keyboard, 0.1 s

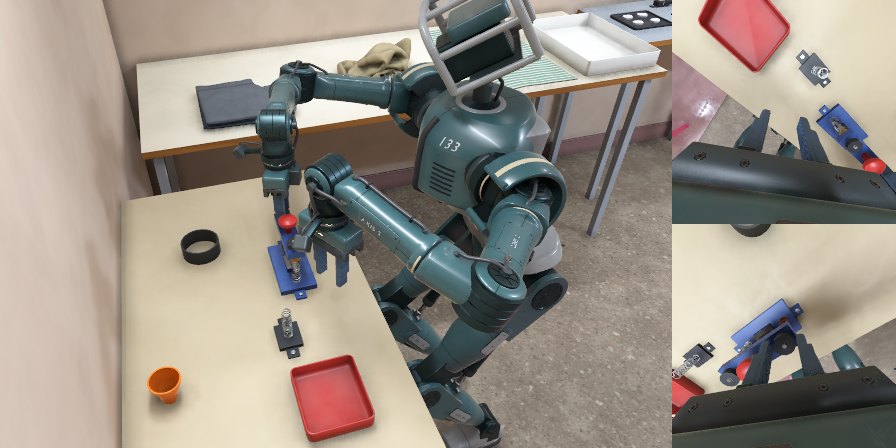R -126 761 983, 0 100 1, 10 -1 99, 35. L -17 720 744, 0 100 0, -73 0 69, 39. Base. Camera 1691, -1 63 77, 100 1 0

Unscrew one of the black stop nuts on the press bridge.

R> e12
